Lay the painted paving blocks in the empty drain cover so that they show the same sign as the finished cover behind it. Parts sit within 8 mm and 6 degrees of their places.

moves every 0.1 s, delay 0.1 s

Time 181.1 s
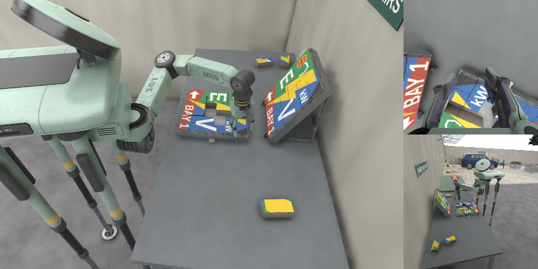C545 R542688445509600502402509485061e470641500

R518500436499541502500
R519500437500541502500
R519501438501540502500
R519500438501539501500
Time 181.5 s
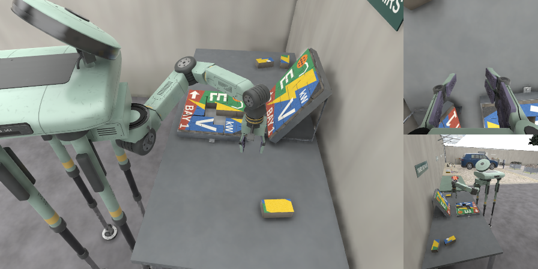C545 R549688418505600498410505543061e493642487

R519500438500539501500
R519500438501540501500
R520501439501540501500
R519501443501537500500
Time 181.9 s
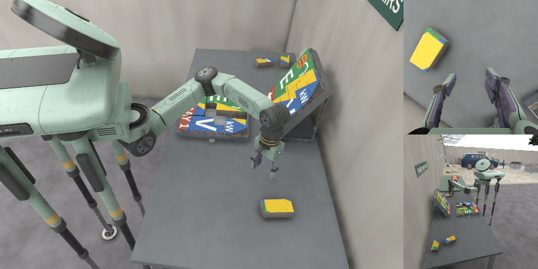C545 R556688392501600498448502585061e511643467

R518502450501533500500
R515502459501528500500
R511503471501520499500
R507502482500512499500
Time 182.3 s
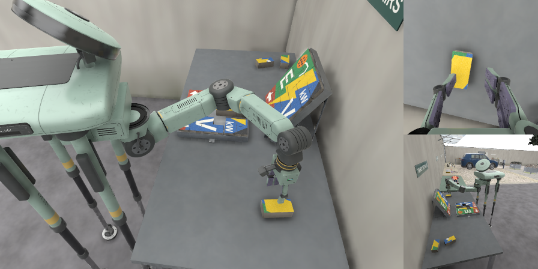C545 R563689373499600500490500600061e520645449

R504502491500506499500
R502501497
hold
hold
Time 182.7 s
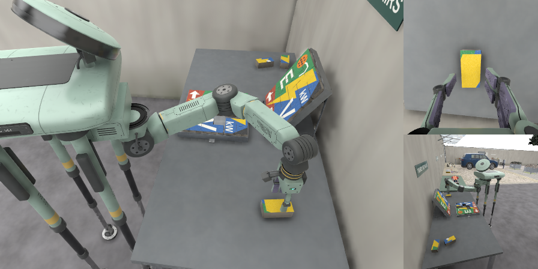C545 R564690369500600500498500600061e521645447

hold
R499504500
R498509500
R498517500
R499521500
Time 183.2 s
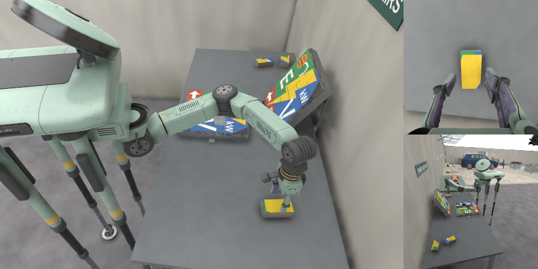C545 R564692369500600500498500600061e522647448

R500518500
R500513500
R500506500
hold
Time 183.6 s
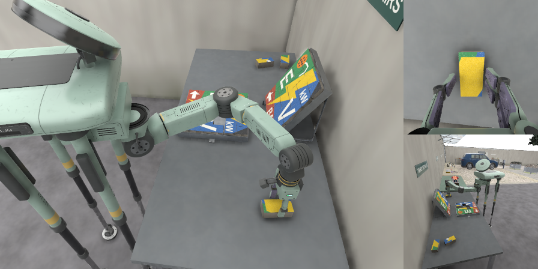C545 R563699369500600500498500600061e522649448

hold
R500500501500500500482
hold
hold
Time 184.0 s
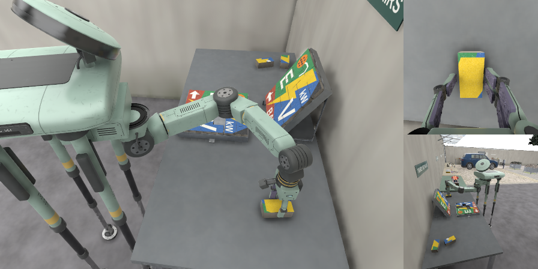C545 R563699369500600500498500600054e522649449

hold
hold
hold
R500499499
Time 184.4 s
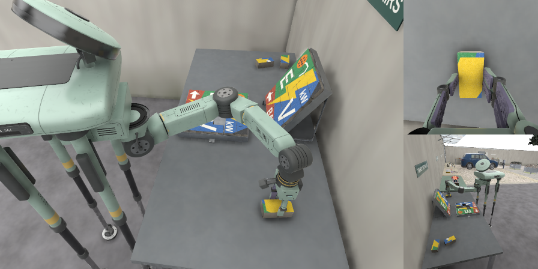C545 R564699369500600500498500600051e522649449

R500495499
R500488500
R499477500
R499470501500499500500
R497468507500495500500
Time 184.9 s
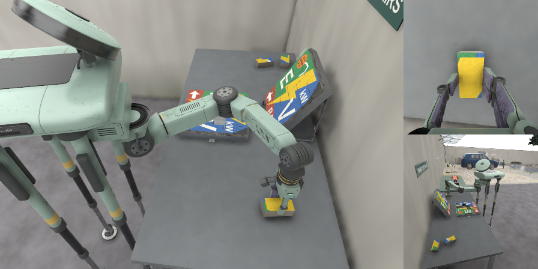C545 R563692369500600500498500600051e521646448

R494472516500488500500
R488480531500477500500
R483490545500467500500
R480497555500460500500
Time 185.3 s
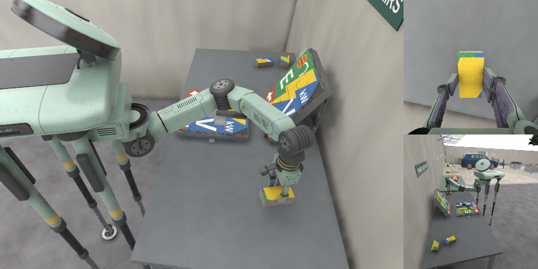C545 R560684378500600500475500597051e516641458

R479499561500456500500
R480499562500455501500
R480498563500454501500
R482498561500456500500
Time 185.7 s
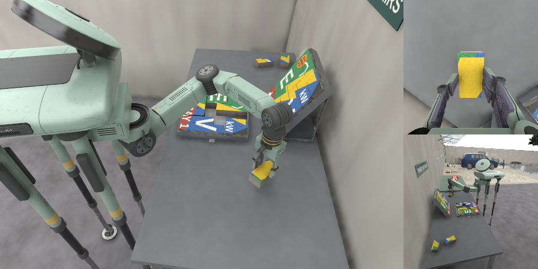C545 R552684403500600500423500564051e500638479

R483499564500455500500
R484499563500456500500
R485499564500455501500
R486498563500455501500
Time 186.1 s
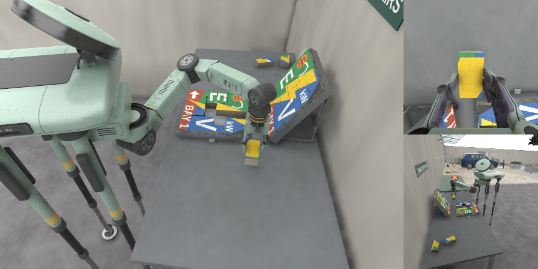C545 R545684432500600500400500497051e480636493

R488498564500455500500
R489499562500456500500
R490499564500455500500
R491499563501456500500
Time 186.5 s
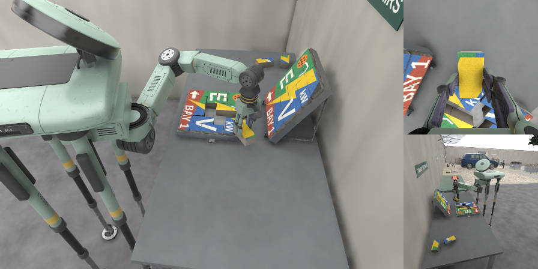C545 R541684456500600499418500443051e461634500

R492499561501458500500
R493500556501461500500
R495500547500467500500
R497500536500474500500
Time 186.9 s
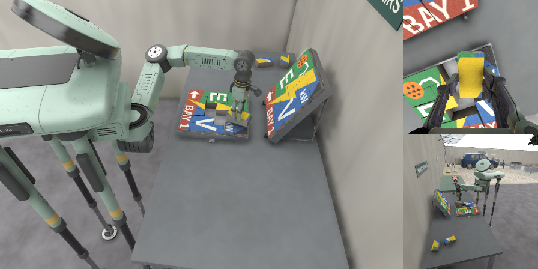C545 R539684480500600500463500407051e451632502

R498500526501482500500
R499500515501490500500
R500500507501495500500
hold
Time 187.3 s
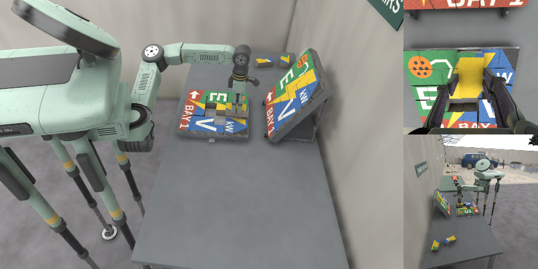C545 R538685490500600500486500401051e449632502

hold
hold
hold
R499502500
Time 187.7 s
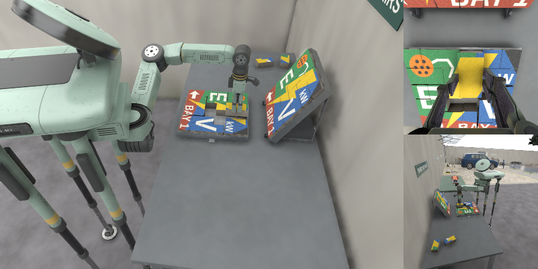C545 R538685490500600500487500401051e449632502

R498506500
R499512500
R500515500
R501517500
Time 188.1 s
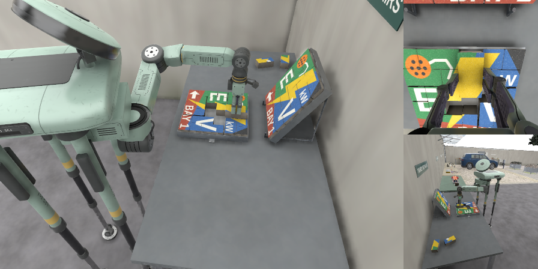C545 R538690490500600500487500401051e449634503

R501516499
R502512499
R503506499
R502501500
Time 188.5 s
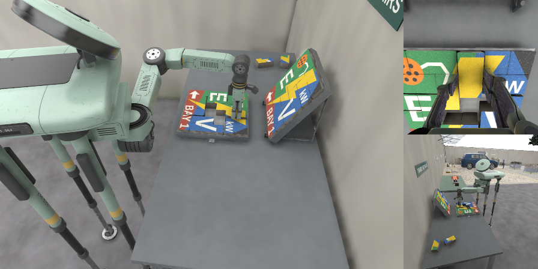C545 R539696490500600500487500401051e449636504

hold
hold
R500500500500500499510
hold
hold
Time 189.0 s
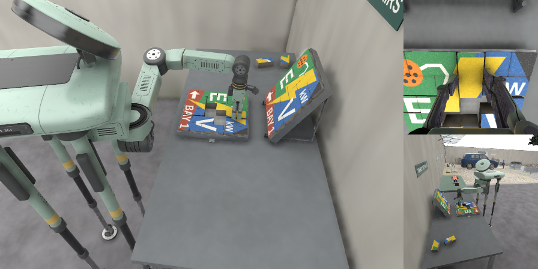C545 R539696490501600500487501401055e449637504

hold
hold
hold
R499498500
R499493500
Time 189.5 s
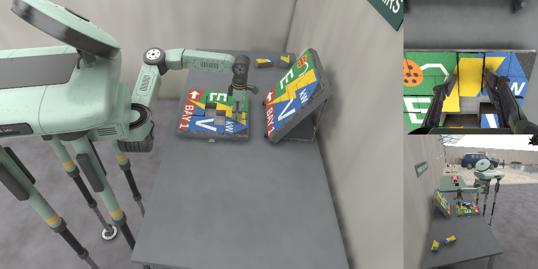C545 R539696490501600500487500401061e449637504

R500487500
R500482500
R500483500
R500489500
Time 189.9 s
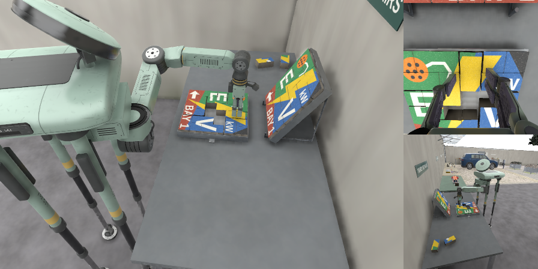C545 R539689490501600500487501401061e449634503

R500496500
hold
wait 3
B501503500
B502506500
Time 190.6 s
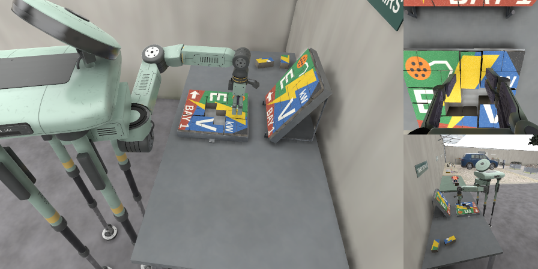C545 R539688490501600501487501401061e449633503

B503509500
B503511500
B504514500
B505517500
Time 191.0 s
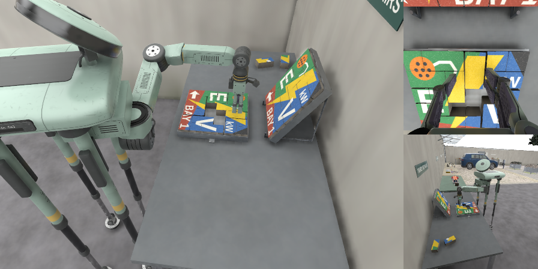C545 R540688494501600501487501401061e450633507

B506519500
B507522500
B508525500
B508527500
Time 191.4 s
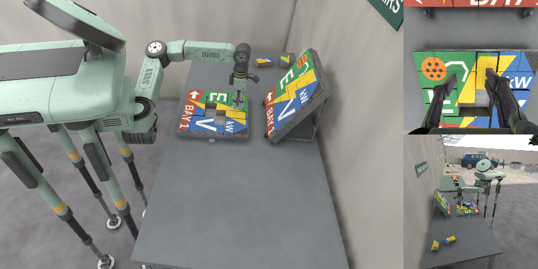C545 R541688502501600501487501401061e451633517

B509529500
B510532500
B510534500
B511536500
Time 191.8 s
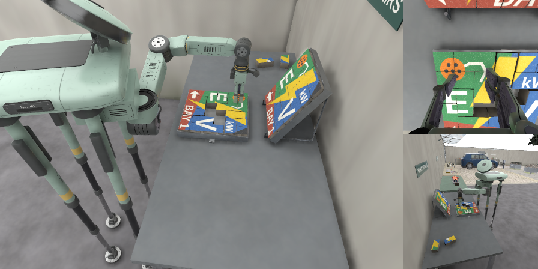C545 R543688515501600501487501401061e454633530

B511537500
B512539500
B513541500
B513543500
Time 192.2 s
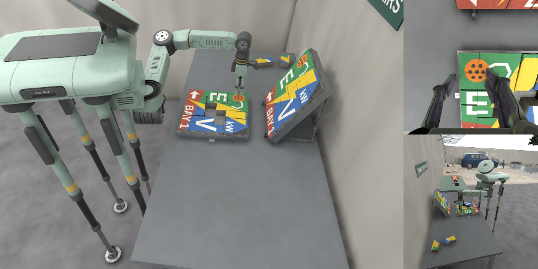C545 R546688532501600501487501401061e456633547

B513544500
B514545500
B514546500
B514546500
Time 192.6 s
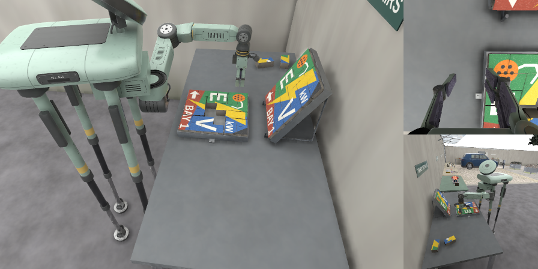C545 R549688551501600500487501401061e459633566

B514547500
B515548500
B515547500
B515548500
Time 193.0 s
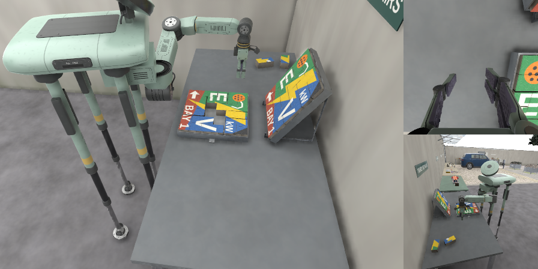C545 R552688571501600500487501401061e463633587

B514547500
B514548500
B514547500
B515547500
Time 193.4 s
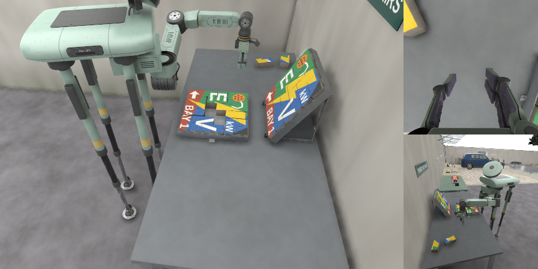C545 R555688592501600500487501401061e466633607

B515546500
B514545500
B513544500
B513542500
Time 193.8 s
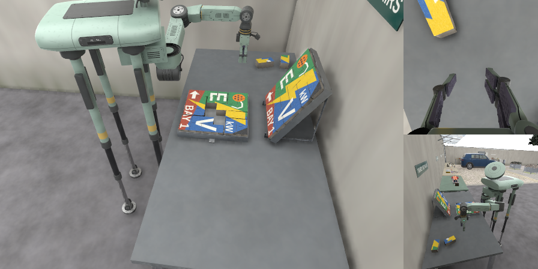C545 R559688611501600500487500401061e469633626

B512540500
B512538500
B511537500
B511535500
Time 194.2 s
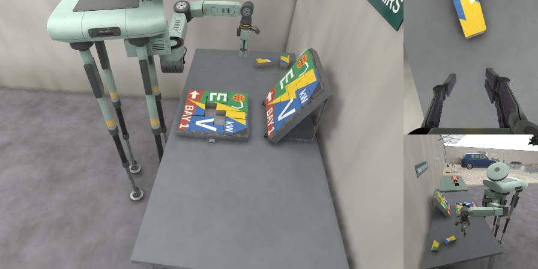C545 R562688629501600500487500401061e472633643

B510533500
B509530500
B509528500
B508527500
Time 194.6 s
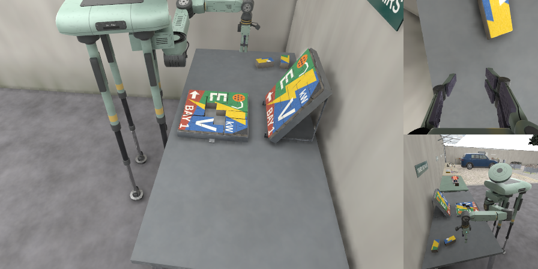C545 R564688642501600500487500401061e474633657

B507524500
B506521500
B506518500
B505516500
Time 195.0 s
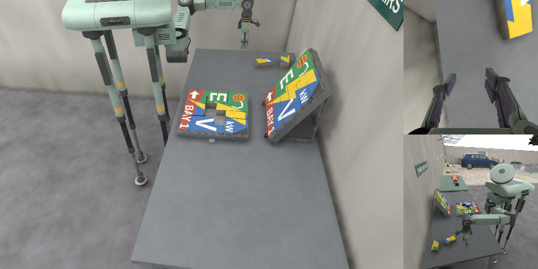C545 R566688653501600500487500401061e476633666

B504513500
B503510500
B502507500
B501504500
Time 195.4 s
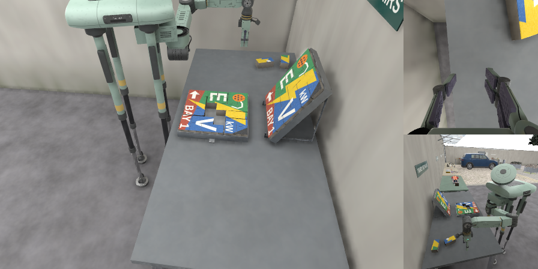C545 R566688658501600500487500401061e476633671

hold
hold
R500499500
R501499499
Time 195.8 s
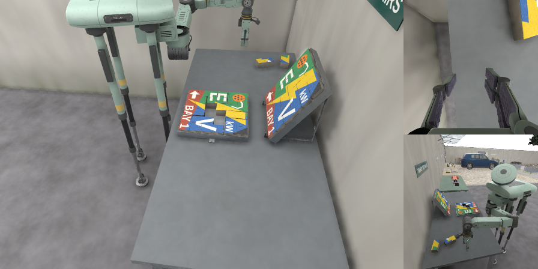C545 R566688658501600500487500401061e476633671

R505498494500498500500
R512497487500496500500
R524497474500492500500
R535499462500489500500e541502492
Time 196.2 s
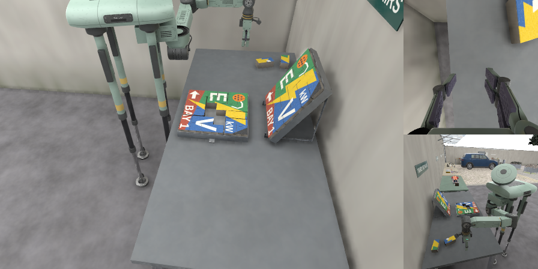C545 R570687655500600500491500400061e482632670

R543500453500487500500e552509490
R544501453500486500500
R541502455500487500500
R536503460500488500500
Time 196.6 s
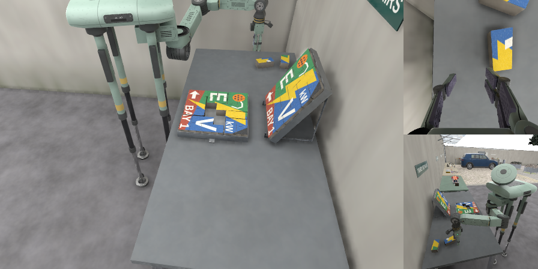C545 R587687636500600500510500401061e504633663

R527505471500491499500
R519505480500494499500
R511504489500497499500
R506502495
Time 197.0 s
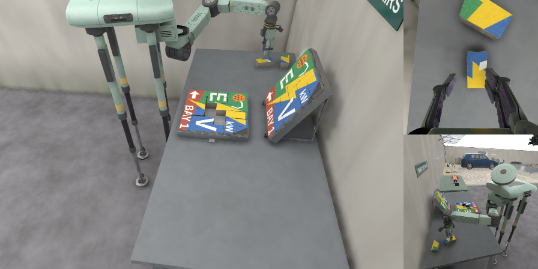C545 R597689624500600501522501402061e513634657

R502501499
R500501500
R499501500500499500500
hold
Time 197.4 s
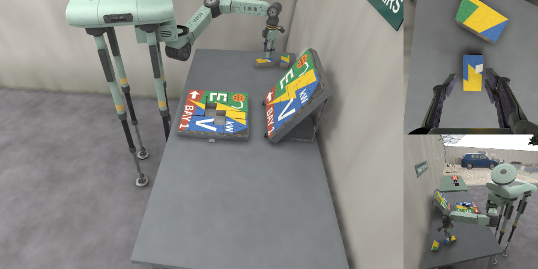C545 R597690623500600500522500402061e514634657

hold
R498504498499501500500
R496509496
R495516496500501500500
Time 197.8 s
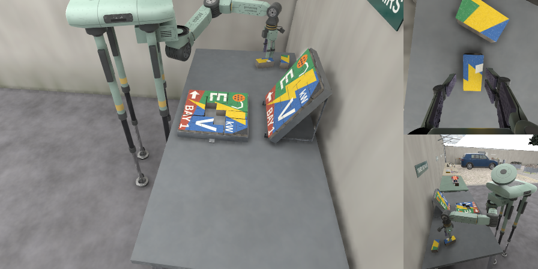C545 R596691622500600500522500402061e513635658

R497520497500501500500
R499518498
R500513500
R500506500
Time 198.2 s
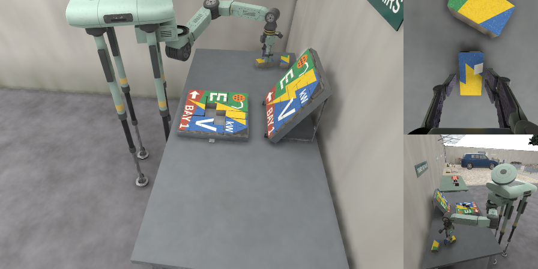C545 R596698622500600500521500402061e513638659

hold
hold
R500500500500500500482
hold
hold
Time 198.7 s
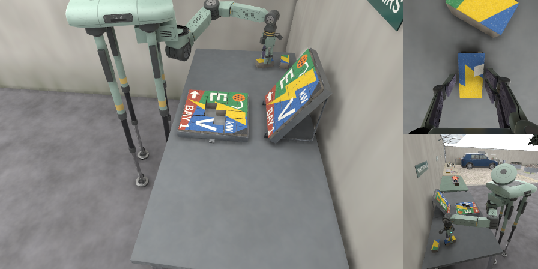C545 R596699622500600500521500402057e513638659

hold
hold
hold
R500499500
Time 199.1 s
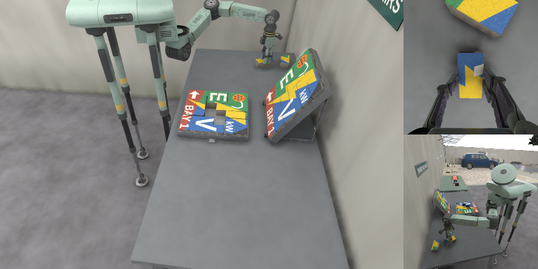C545 R596699622500600500521500402051e513638659

R500495500
R500488500
R500477500
R499470498
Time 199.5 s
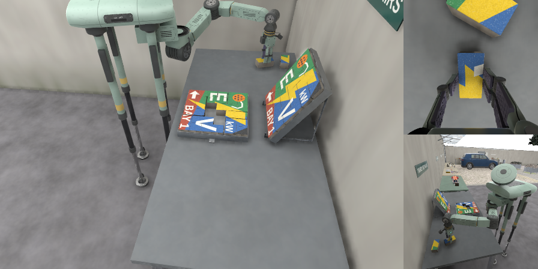C545 R596696622500600500521500402051e513636658

R496467493500503500500
R492471484500507500500
R484482470500512500500
R477491456500517500500
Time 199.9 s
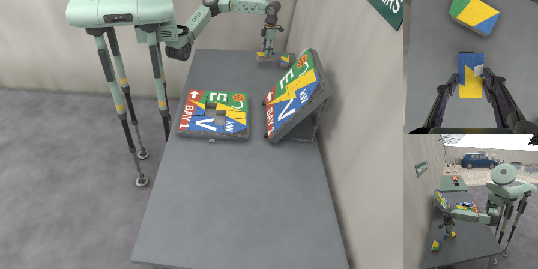C545 R593685617500600500515500401051e512631657

R471496446500521500500
R469498442500523500500e507502496
R468499441500524500500e516515496
R469499441499524501500e520514493
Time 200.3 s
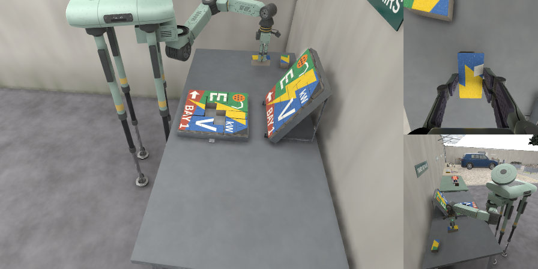C545 R581683596501600500485501401051e514632655

R469499441499524501500e522506487
R469499442500523501500
R468499441500523500500
R468498440499524500500
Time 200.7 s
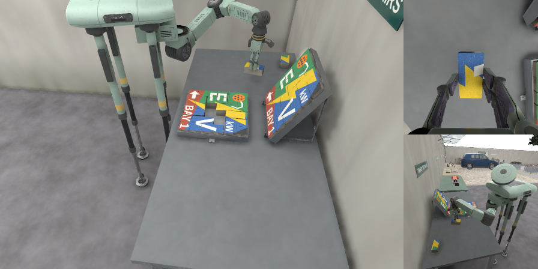C545 R567684571500600500452500412051e524632648

R469498441499524500500
R468499440499524500500
R469499442500523500500
R468498441500524500500
